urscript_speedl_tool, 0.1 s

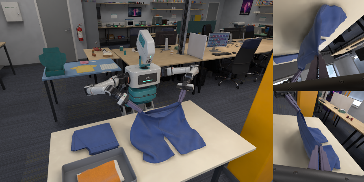R 32 643 947, 83 52 -20, -13 -17 -98, 4. L 347 645 1080, -42 51 -75, 81 -17 -57, 3. Base. Camera 1635, 0 46 89, 100 -1 0

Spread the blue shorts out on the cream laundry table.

speedl(in_tool([-0.017, -0.009, 0.007, 0.18, 0.15, -0.12]), a=5) # right
rq_move(242) # right
speedl(in_tool([0.012, -0.017, -0.003, 0.22, -0.19, 0.19]), a=5) # left
rq_move(255) # left
set_base([0.000, 0.000, 0.00])
